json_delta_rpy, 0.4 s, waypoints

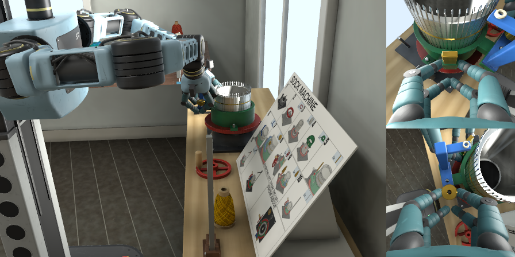R 453 73 896, 10 41 -91, 97 -24 0, 21, tips 18 -20 130, 19 17 130, -19 9 128, -19 -9 128. L 500 189 854, 39 -55 -74, -82 -58 0, 19, tips 19 17 129, 19 -18 131, -19 -5 125, -19 4 125. Base. Camera 446 -1002 1321, -2 91 -42, 100 0 -4

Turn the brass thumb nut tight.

{"right": {"position": {"x": -14.5, "y": 13.8, "z": 1.1}, "rotation": {"roll": -0.1, "pitch": 0.2, "yaw": -60.6}, "grip": 0.04, "thumb": {"thumb_x": -0.1, "thumb_y": 12.2, "thumb_z": -3.4}, "index": {"index_x": 0.0, "index_y": -16.8, "index_z": -6.6}, "middle": {"middle_x": 0.0, "middle_y": -11.9, "middle_z": -5.0}, "ring": {"ring_x": 0.0, "ring_y": 12.0, "ring_z": -4.9}}, "left": {"position": {"x": -0.3, "y": 0.2, "z": 1.0}, "rotation": {"roll": -0.2, "pitch": 0.1, "yaw": 0.0}, "grip": 0.04, "thumb": {"thumb_x": -0.2, "thumb_y": -38.5, "thumb_z": -26.8}, "index": {"index_x": 0.0, "index_y": 53.1, "index_z": -51.0}, "middle": {"middle_x": 0.0, "middle_y": 37.1, "middle_z": -37.1}, "ring": {"ring_x": 0.0, "ring_y": -37.6, "ring_z": -37.4}}, "base": {"forward": 0.0, "left": 0.2, "turn_left": 0.0}}
